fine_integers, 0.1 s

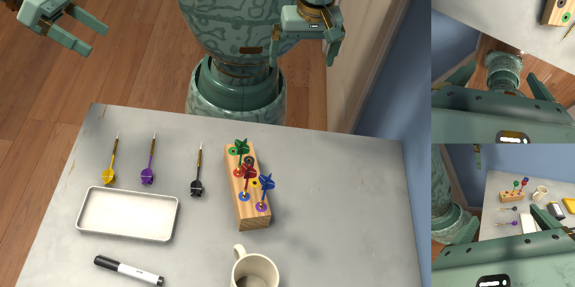R 374 -335 271, 28 83 -49, 93 -9 37, 110. L 340 78 182, 0 0 -100, 0 -100 0, 110. Camera 1040 -156 818, -60 5 -80, 5 100 3
37441,-33463,27069,-16039,-17982,-12990,11000,33967,7758,18159,-31415,-1,9,11000

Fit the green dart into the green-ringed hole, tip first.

37488,-33481,27020,-16039,-17982,-12990,7000,34010,7742,18120,-31415,-1,9,11000
